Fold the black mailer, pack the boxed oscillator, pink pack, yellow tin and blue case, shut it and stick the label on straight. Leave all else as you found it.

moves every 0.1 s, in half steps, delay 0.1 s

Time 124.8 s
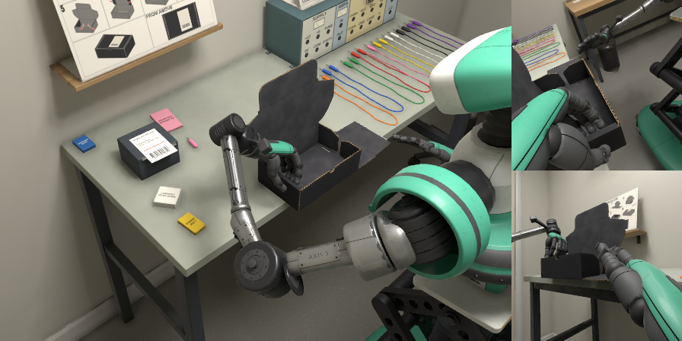C543 R602761526421538452441432544030t556604574i527643597m505654602r483645598l460623585e693736473 L514733490525595480423507437022t515472624i521435625m504434625r487434621l472432609e499715411

R496508488467522502500 L498452511517474517500
R496508488468522503500 L499464516515468517500
R496508488468522501500 L500472517513464515500
R495508486467520502500 L500472517512464516500
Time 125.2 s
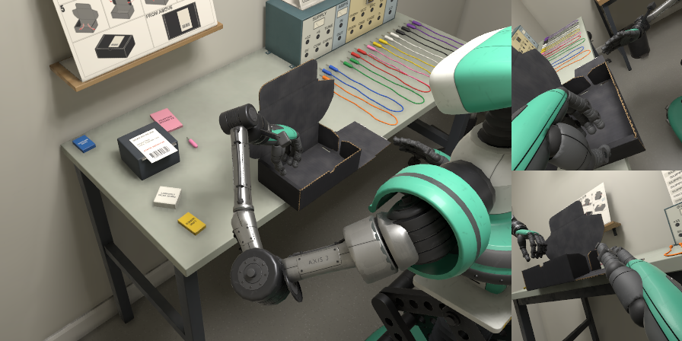C543 R601762524413526458451444567030t556604574i527643597m505654602r483645598l460623585e691735463 L514724493514599496436506424022t515472624i521435625m504434625r487434621l472432609e498712404

R495508486467520502500 L500472517511466515500
R496510488468522503500e494484457 L500472517511468515500e494482482
R496508488468522501500e494482457 L501482512509478509500
R498508487471520501500e494482457
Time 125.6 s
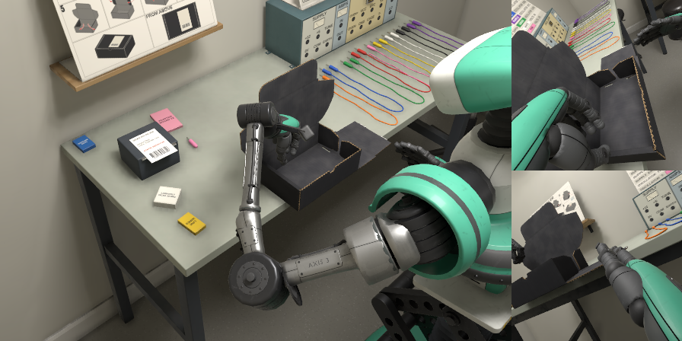C543 R600764522407515466463461584030t556604574i527643597m505654602r483645598l460623585e690732454 L513718497504600505455507411022t515472624i521435625m504434625r487434621l472432609e497709400

R499506491481512501500
hold
hold
R500498500500500500500
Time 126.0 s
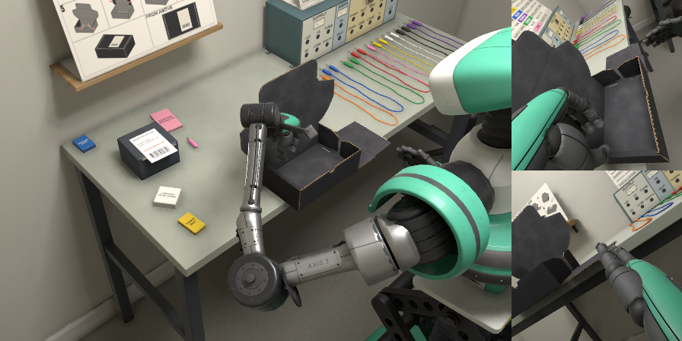C543 R600764520405511471469471591030t556604574i527643597m505654602r483645598l460623585e689730448 L513718497504600507456508410022t515472624i521435625m504434625r487434621l472432609e496709399

L500500500
hold
R500500500
hold
L502500499498500501500
L500500497
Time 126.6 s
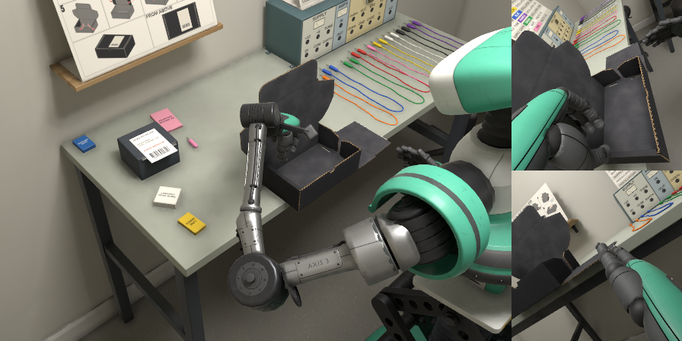C543 R600764520405511471469471591030t556604574i527643597m505654602r483645598l460623585e689730448 L513718497504600507456507410022t515472624i521435625m504434625r487434621l472432609e497709399

R500500500
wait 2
Lt505498501i500495501m500500501
Lt528486497i502474501m499488503r500494502l500499500
Lt547467485i503450492m499457503r499482503l497489500
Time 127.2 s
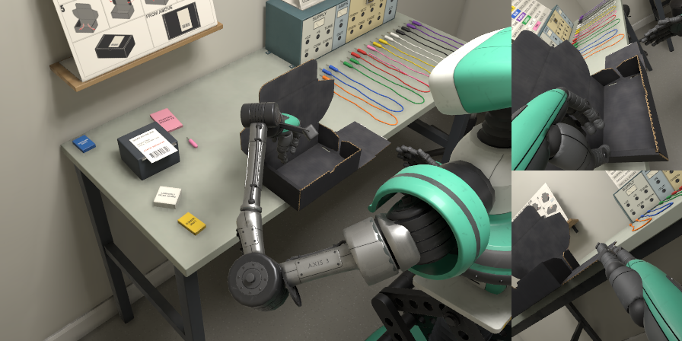C543 R600764520405511471469471591030t556604574i527643597m505654602r483645598l460623585e689730448 L513718497503600506456507410022t515471624i521434626m504434625r487434621l472432609e496709399

Lt546451469i505438479m500428488r497452497l491469494
Lt522443457i504453477m501430477r495431478l489455484
Lt497453461i502474482m501454474r497446478l491463482
Lt491473477i501490491l496475482
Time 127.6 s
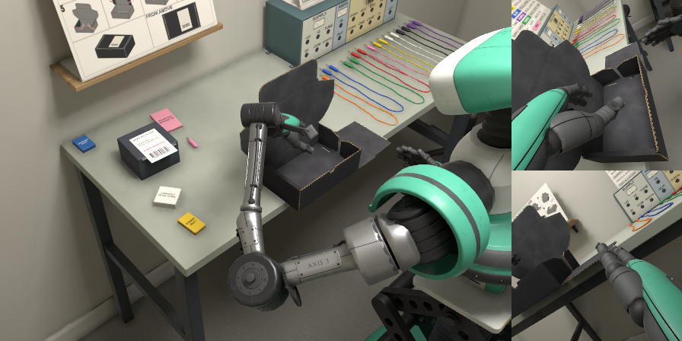C543 R600764520405511471469471591030t556604574i527643597m505654602r483645598l460623585e689730448 L513718497503600506456507410042t570425597i525371610m504366619r484388620l464403605e496709399

Lt495491493i500497498m500496495
Lt498504506i501505505m500523516r500508506l500497497
Lt492512515i502518514m500581518r503550519l503523514
Lt482517517i503523516m501607480r506594495l511566510
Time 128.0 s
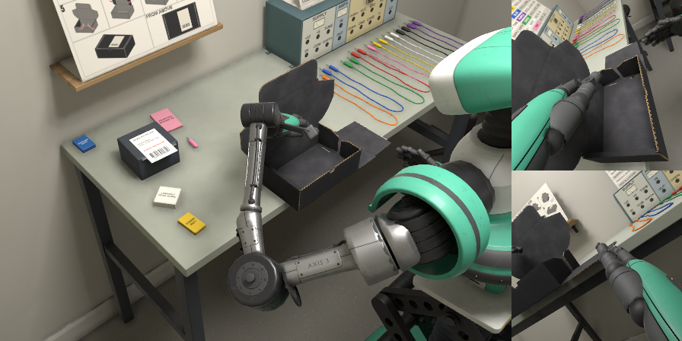C543 R600764520405511471469471591030t556604574i527643597m505654602r483645598l460623585e689730448 L513718497503600506456507410028t561400577i526362603m504353608r483362604l460379588e496709399

Lt473518513i502518511m501583443r506589455l517580477
Lt479509505r505553441l513557455
Lt489503499i500507503l508520457
Lt498503500m500499493r500500487l503501481
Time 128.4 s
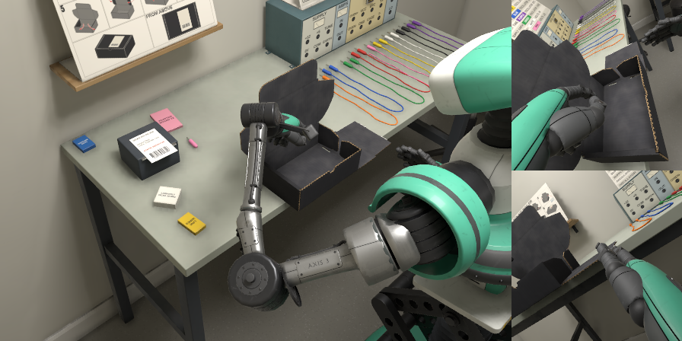C543 R600764520405511471469471591030t556604574i527643597m505654602r483645598l460623585e689730448 L513718497503600506456507410000t535419594i529385619m505460572r490463575l475462575e496709399

Lt500503502i500504502r500499494
L511518509500492500500t500504502m500500499l500500498
L532550521500478503500t500502501r500499497
L547580530496466505500t500501500
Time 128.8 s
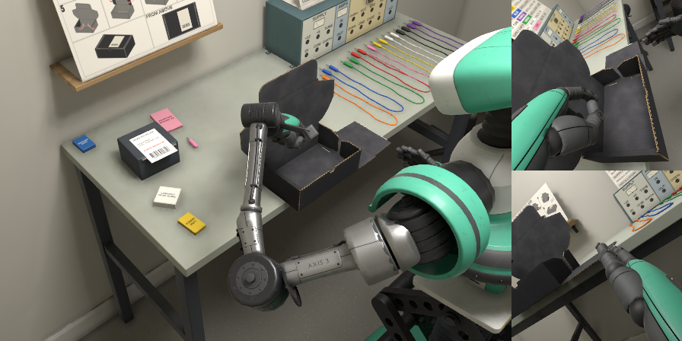C543 R600764520405511471469471591030t556604574i527643597m505654602r483645598l460623585e689730448 L514719498503600506458507410000t533421595i529390621m505459565r490463560l478463556e497709399

L550592531496464505500
L539598523498474504500
L522602514501486502500
L510594503
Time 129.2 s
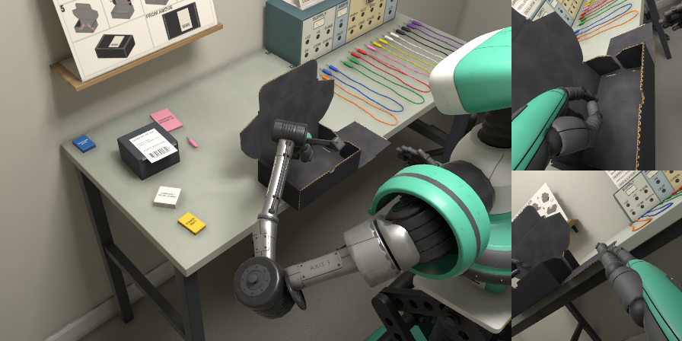C543 R600764520405511471469471591030t556604574i527643597m505654602r483645598l460623585e689730448 L522737503499600503478503402000t533422595i529390621m505460564r490462559l478463555e500716400

L502574499
L499554496
L499542491
L500530490
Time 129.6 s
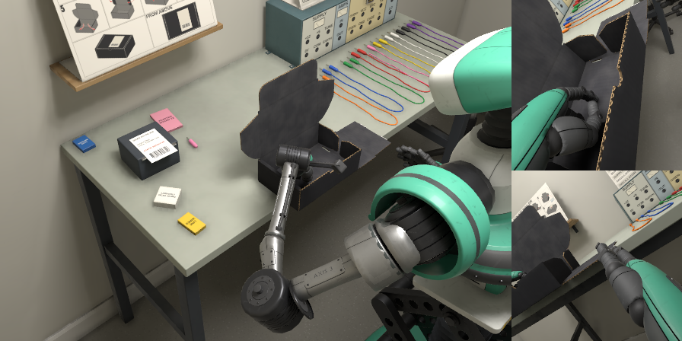C543 R600764520405511471469471591030t556604574i527643597m505654602r483645598l460623585e689730448 L523752504499600504480504402000t533422595i529390621m505460564r490462559l478463555e503721397

hold
Li500504502
Li500508504
Li500509504
